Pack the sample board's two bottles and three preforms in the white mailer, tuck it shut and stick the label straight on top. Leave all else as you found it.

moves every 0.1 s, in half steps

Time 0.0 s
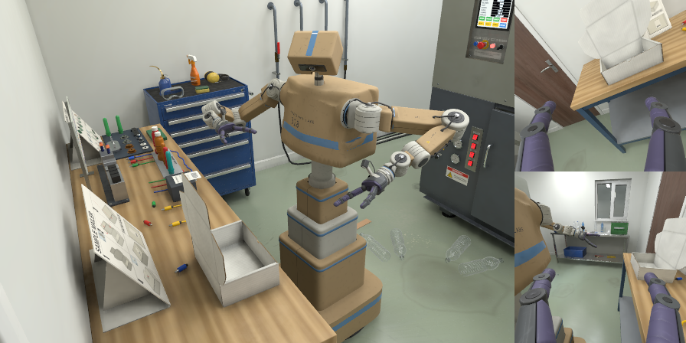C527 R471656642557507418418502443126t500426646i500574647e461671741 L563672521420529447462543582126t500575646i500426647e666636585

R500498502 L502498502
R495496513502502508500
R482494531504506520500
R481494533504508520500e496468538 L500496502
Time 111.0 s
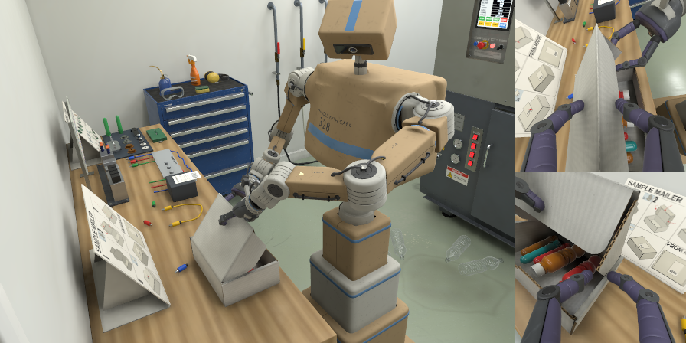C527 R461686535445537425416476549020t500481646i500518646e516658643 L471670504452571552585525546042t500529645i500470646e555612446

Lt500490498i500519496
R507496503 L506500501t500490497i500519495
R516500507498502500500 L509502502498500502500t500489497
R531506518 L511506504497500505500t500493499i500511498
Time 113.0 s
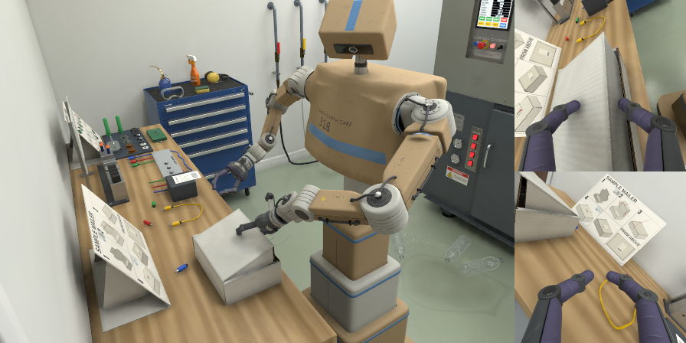C527 R449687588435529430429443542018t500483646i500517647e515630673 L482686510442567547581539544057t500536646i500462646e566626443

R469520601524498534500 L509512504516500470500t500514499i500490500e474484514
R469520603526498533500 L509514502516500470500t500508500i500491500
R469516603528498533500 L511516502514500472500t500501500i500495500
R471514603530496532500 L513520503513500475500t500498501i500498501
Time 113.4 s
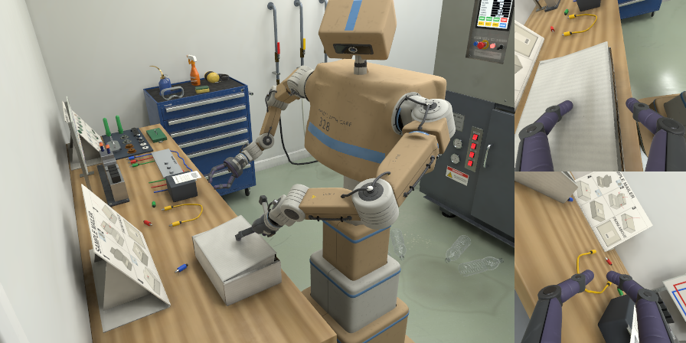C527 R442692609431526433444421527018t500483646i500517647e516626675 L484690511456572554587517547077t500545646i500451646e561624445

R472514604531496530500 L513518501511500477500t500494501i500504501
R470512605533496528500 L512500499t500495500
R470512605535496527500 L513478493t500496500i500505500
R471510603534496525500 L517458484t500496500i500505500
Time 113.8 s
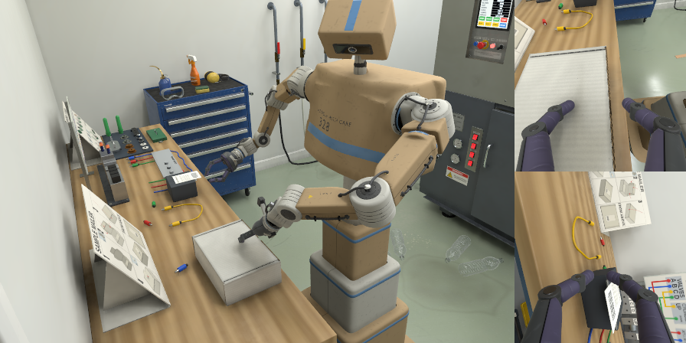C527 R435695631428527436461408505018t500483646i500517647e516626675 L487689510462573557588508547069t500540646i500454647e560623446

R476508595532496524500 L522448471t500496500i500505500
R479504574526498517500 L525448458t500495500i500505500
R487502552519500510500 L529452446t500495500i500505500
R495498526510500506500 L531458438t500495500i500505500
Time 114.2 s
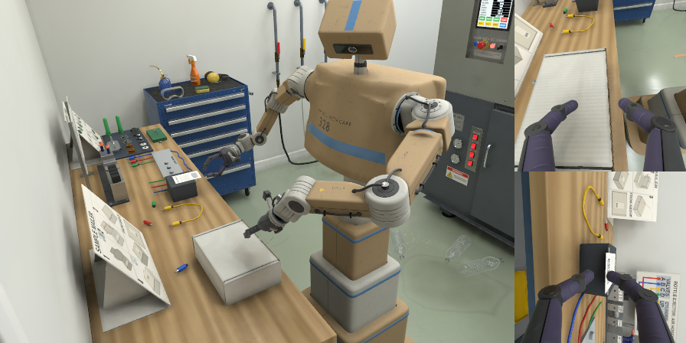C527 R431696645427530439471405489018t500483646i500517647e516629674 L491680503462573557588509547059t500535646i500459647e566618438

R500496508 L531462438t500495500i500505500
L526468449t500495500i500505500e527472472
L519478467t500495500i500505500
L511488483t500494500i500505500
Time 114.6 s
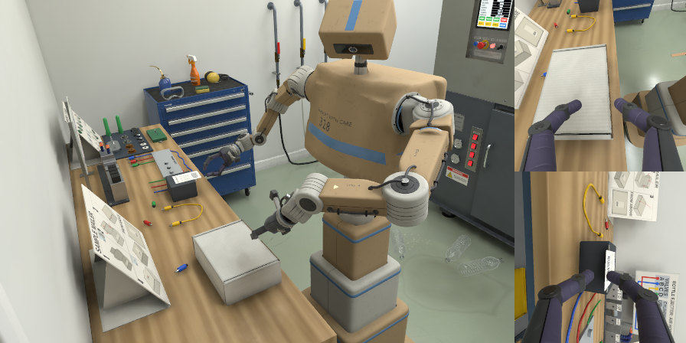C527 R431696646426529439472405488018t500483646i500517647e516630673 L496674492462573557588509547046t500528646i500465647e573613432

Lt500494500i500505500
Lt500494500i500505500
Lt500494500i500505500
Lt500494500i500505500
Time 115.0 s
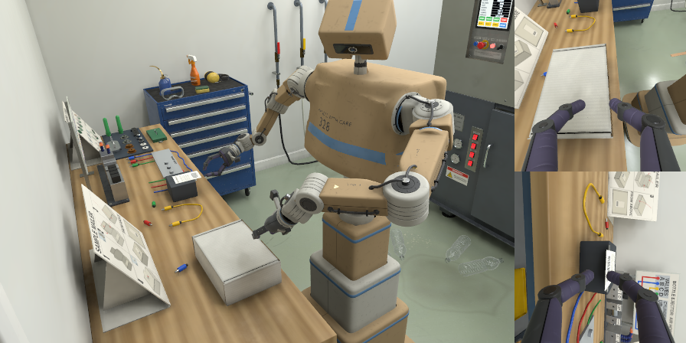C527 R431696646426529439472405488018t500483646i500517647e516630673 L496674492462573557588508547032t500520646i500471647e573613431

Lt500494500i500505500
L504498499t500495500i500505500
Lt500495500i500505500
Lt500495500i500505500
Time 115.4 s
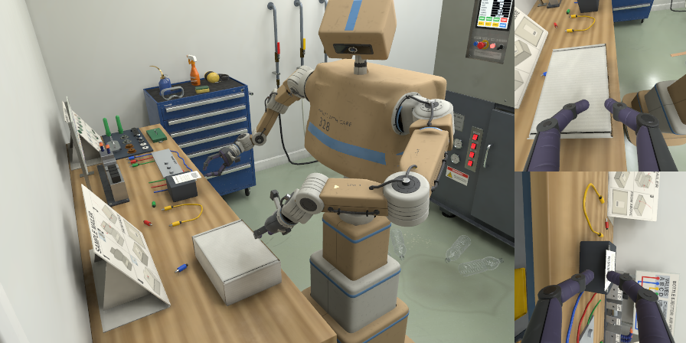C527 R431696646426529439472405488018t500483646i500517647e516630673 L496674492462573557588508547020t500513646i500477647e573613431

Lt500496500i500505500
Li500505500
Li500505500
Li500505500
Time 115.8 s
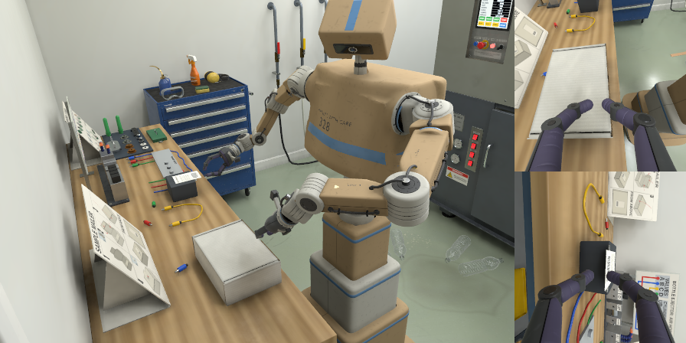C527 R431696646426529439472405488018t500483646i500517647e516630673 L496674492462573557588508547011t500510646i500483647e573613431

Li500505500
Li500505500
R500496498 Li500505500
R486496493 Lt500497499i500504499
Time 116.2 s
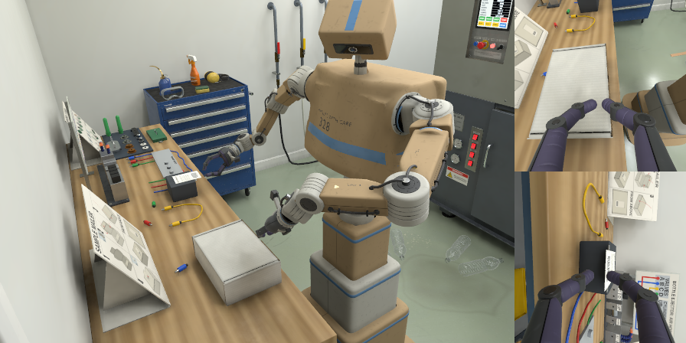C527 R431696646426529439472405488018t500483646i500517647e516630673 L496674492462573557588508547006t500510646i500487647e573613431

R471498488502502500500 Lt500493497i500509496
R459498482 L503498497t500501500i500502500
R457496483 Lt500503501
R464496485
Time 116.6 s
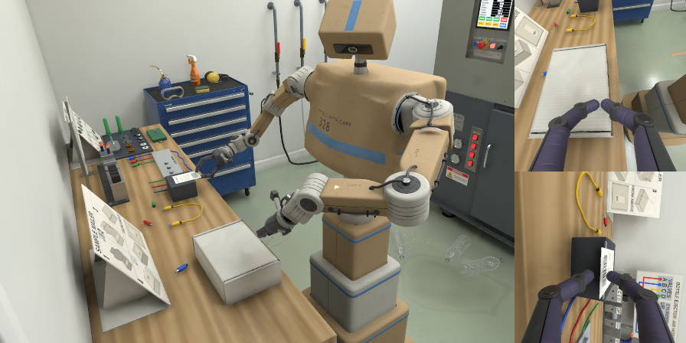C527 R422697642426530440472405488018t500483646i500517647e512631670 L496674491462573557588508547002t500510646i500491646e573613431

R475496487
R488496492
hold
hold
Rt500505500i500495500
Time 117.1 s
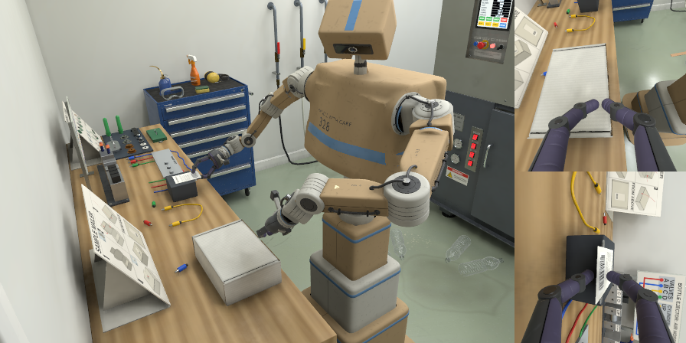C527 R419697641426530440472405488018t500483646i500517647e510632669 L496674491462573557588508547003t500510646i500491647e573613431

hold
Rt500505500i500495500
Rt500505500i500494500
Rt500505500i500495500
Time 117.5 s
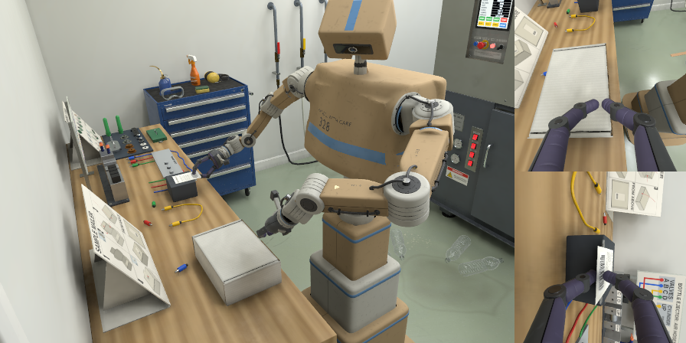C527 R419697641426530440471405488004t500490646i500510647e510632669 L496674491462573557588508547003t500510646i500491647e573613431

Rt500505500i500494500
Rt500505500i500494500
Rt500502499i500495498
Rt500504497i500490495
Rt500505497i500490494
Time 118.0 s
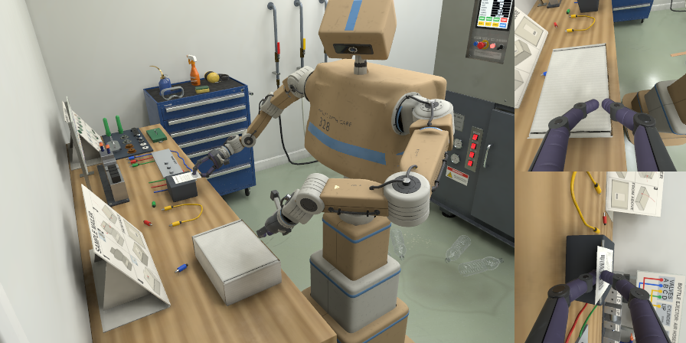C527 R419696641426530440472405488000t500493646i500507647e510632669 L496674491462573557588508547003t500510646i500491647e573613431

Rt500507497i500489495
R504496499
R502488500
R502476500
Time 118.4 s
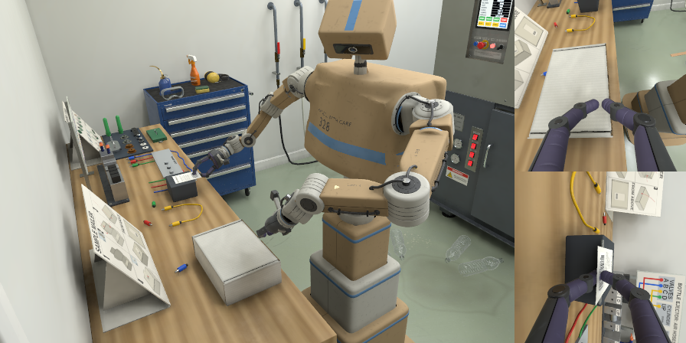C527 R419696641426530440471405488000t500494645i500507647e510632669 L496674491462573557588508547003t500510646i500491647e573613431

R500460498
R497448497
R495428495
R495416495498498502500e478428521
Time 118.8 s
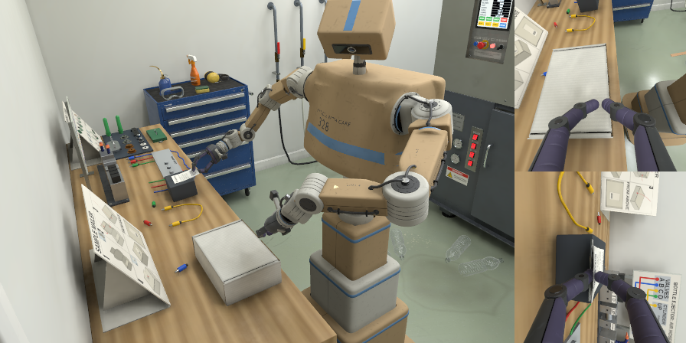C527 R417688641426531441471405487000t500487648i500499643e509623674 L496674492462573557588508547003t500510646i500491647e574613431

R502410498 L506496499
R504420501t500510496
R504430501t500509496
R506446501
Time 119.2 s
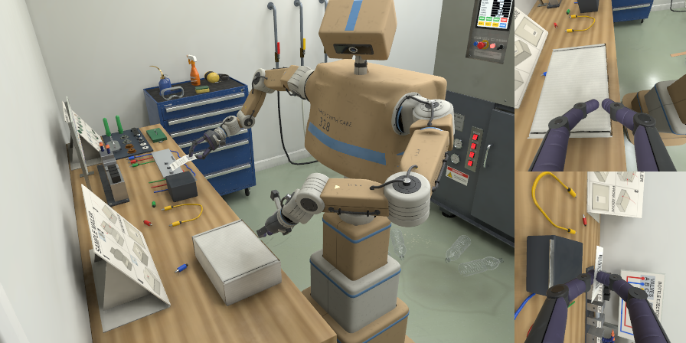C527 R417672641426531440471405487000t500489647i500501644e502605676 L496674492462573557588508547003t500510646i500491647e573613431

R508468498
hold
hold
hold
